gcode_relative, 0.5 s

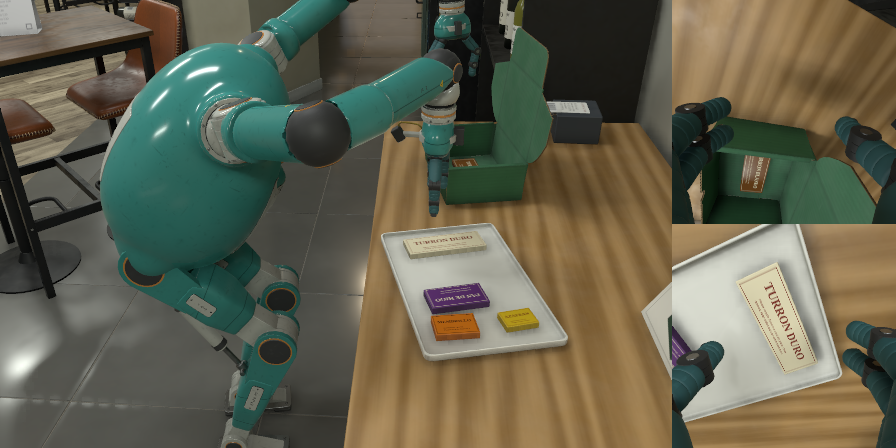R 449 -296 897, 1 -1 -100, 21 98 -1, 92, tips 0 -55 145, 12 54 147, -12 54 147. L 574 225 956, 7 -6 -100, 98 21 6, 78, tips 0 48 146, 12 -47 147, -12 -47 147. Base. Camera 250 -1407 1487, 1 86 -50, 100 -3 -3

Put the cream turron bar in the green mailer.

T1 G91 G1 X-29.1 Y-13.7 Z-2.5 A-0.2 B0.1 C16.2 S95.2
T2 G91 G1 X0.0 Y0.0 Z0.0 A0.0 B0.0 C0.0 S78.7
